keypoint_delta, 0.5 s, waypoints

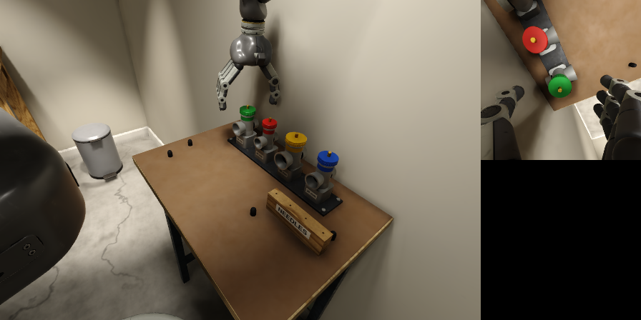R 31 289 681, -2 100 1, -99 -2 -16, 134, tips 0 -80 176, 30 78 178, 0 77 178, -30 77 178. Camera 458, 2 61 79, 100 -3 0

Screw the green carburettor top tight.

R499492503468499497537501492t500513500i500479500m500477500r500477500
